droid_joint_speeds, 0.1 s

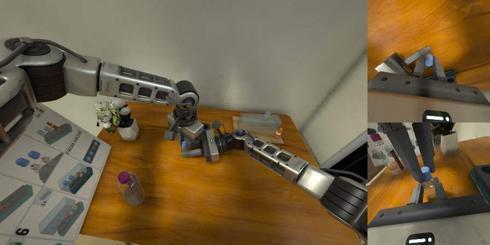R joints 41 25 -64 67 -49 56 -99, 446 21 37, -9 96 -26, 100 10 1, 26. L joints 93 13 -113 87 -85 68 -146, 445 20 78, 1 0 -100, 63 78 0, 21. Torso joints 381. Base. Camera 121 5 507, 71 4 -70, 6 -100 0

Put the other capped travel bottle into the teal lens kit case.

[0.00, 0.00, 0.00, 0.00, 0.00, 0.00, 0.00, 0.63, 0.01, 0.00, 0.00, 0.01, 0.00, 0.01, -0.03, 1.00, 0.000, 0.000, 0.000, 0.00]
